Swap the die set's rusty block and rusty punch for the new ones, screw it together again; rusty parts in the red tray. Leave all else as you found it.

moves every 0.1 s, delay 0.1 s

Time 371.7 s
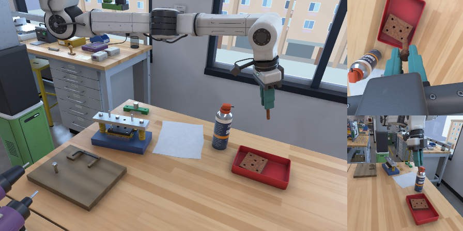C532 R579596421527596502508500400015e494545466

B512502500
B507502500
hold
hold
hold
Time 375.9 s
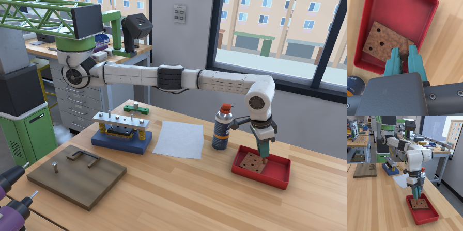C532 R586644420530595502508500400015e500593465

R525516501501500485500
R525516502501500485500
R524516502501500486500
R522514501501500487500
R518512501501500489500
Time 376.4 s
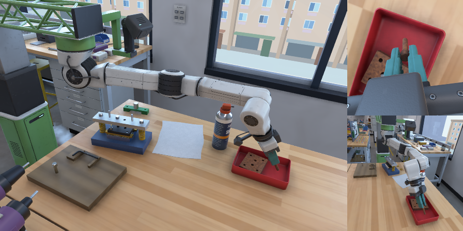C532 R598652421552585504508500400015e501600467

R510506500501500493500
hold
hold
hold
R499506500500500500508
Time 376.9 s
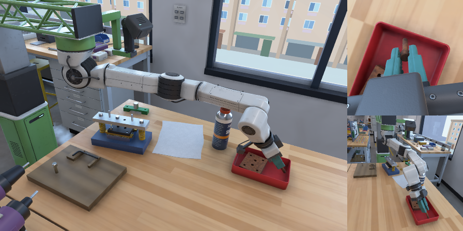C532 R603656421561579505508500400015e500602466

R497513500
R494515500
R492513499
R492514500500500501508
R494514500500500501510
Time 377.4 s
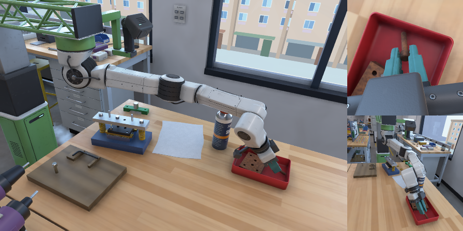C532 R601661421562579505508500400016e501605469

R496508500500500500500
hold
hold
hold
hold
R500498500e500495499
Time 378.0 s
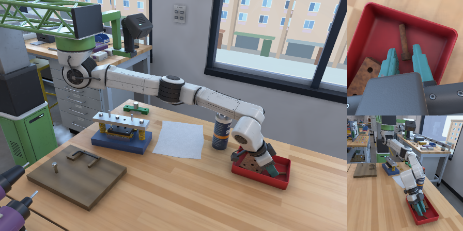C532 R599665421561579505508500400026e501607471

R500494500e500491499
R500488500e500487499
R500483500e500483499
R500478500e500479500
R499473500e500477502
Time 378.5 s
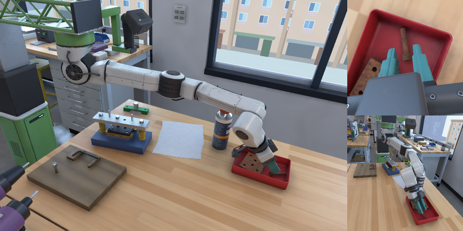C532 R600659421561579505508500400026e501602470

R499474500e500477502
R500475500e500477500
R500478500e500478500
R500481500e500481500
R500482501e500483500
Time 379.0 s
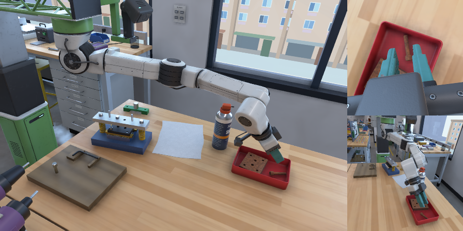C532 R599646421561579505508500400026e501590471

R500480500e500481500
R500481500e499480501
R499479500e500479500
R499478500e500478500
R500476500e500477499
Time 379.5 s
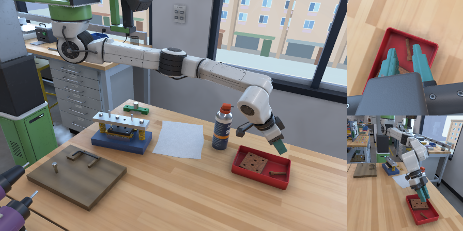C532 R599636421561579505508500400026e501580471

R500478500e500478500
R500479500e500479500
R500480501e500480500
R500479500e499479500
R499478500e500478500
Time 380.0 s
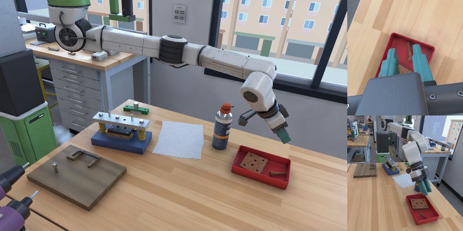C532 R600626421561579505508500400026e501568471

R499480500e500479499
R500485500e499482499
R500492500
hold
hold
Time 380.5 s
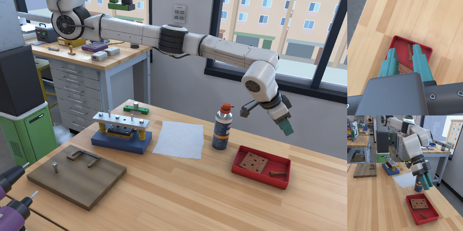C532 R599618421561579505508500400026e501559470

hold
hold
hold
B498500500
B491498500
R499498500 B479496500
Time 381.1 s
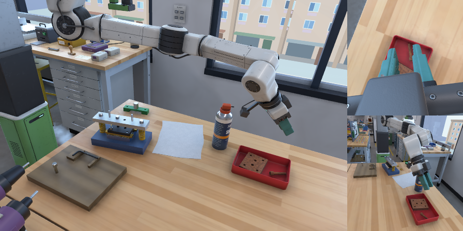C532 R599617421561579505508500400026e500559471

B466493500
B456491500
B448490500
B442489500
B439488500
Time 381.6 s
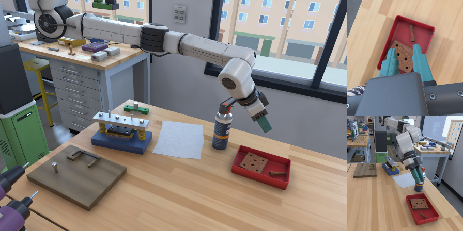C532 R580617425561579505508500400026e481559475

B439488500
B442489500
B447490500
B455491499
B465493499
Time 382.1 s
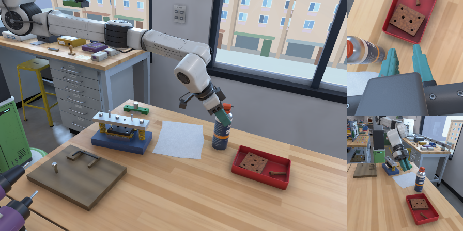C532 R547617431561579505508500400026e449559481

B477496500
B489498501
hold
hold
hold
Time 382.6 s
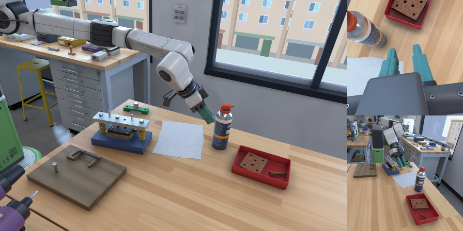C532 R536617434561579505508500400026e438559484

hold
R486500497500500502506
R469501494500500504500
R452502491499499507500
R441504489499499509500e501498529
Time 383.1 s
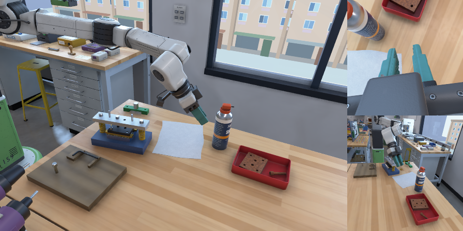C532 R528618432558581505508500400026e438559488

R435506488499500509500e501499524
R434507488499500510500e500500519
R434508488499499510500
R435509488499499510500
R434510487499499510500
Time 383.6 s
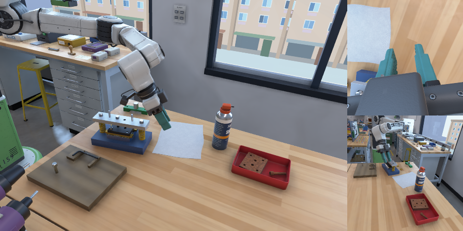C532 R495621427545589504509500400032e439559500

R435511487499499510500e499508501
R435512487499499510500e499508499
R435514488499499510500e498513498
R435515488499499510500e498515495
R435515487499500510500
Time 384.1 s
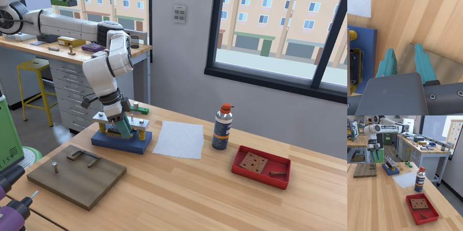C532 R462628421529596503511500401032e438564502

R435517487499500510500
R436517488499499509500
R437518488499499509500e495521486
R438519488499499509500e494521485
R439521488499500509500e492524484
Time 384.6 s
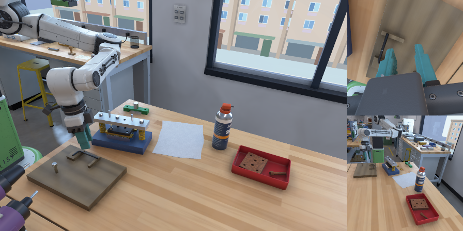C532 R428637415513599501512500401032e436575496

R441520489499500509500e491525484
R450517491499500508500
R462513493499499506500
R480507496
R493503499
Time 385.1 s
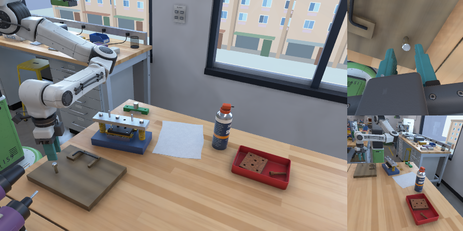C532 R403646411500600500513500401032e431587489

hold
hold
hold
R500510499
R499521499
R499525500
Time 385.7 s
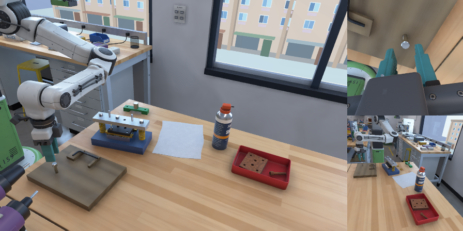C532 R402647411500600500513500401032e431588488

R499521500e496507500
R499513500
hold
hold
R501499500500500500477
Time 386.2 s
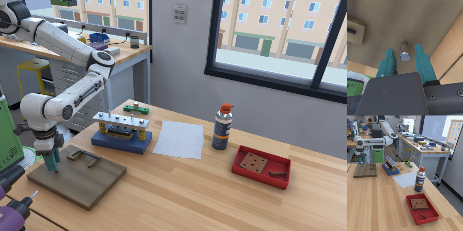C532 R402656411500600500513500401032e429592488

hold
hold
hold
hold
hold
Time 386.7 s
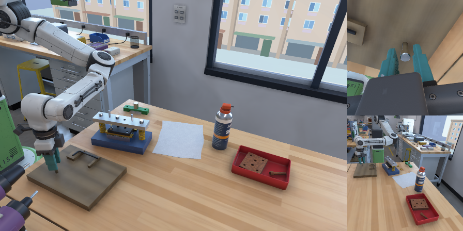C532 R402656411500600500513500401022e429592489

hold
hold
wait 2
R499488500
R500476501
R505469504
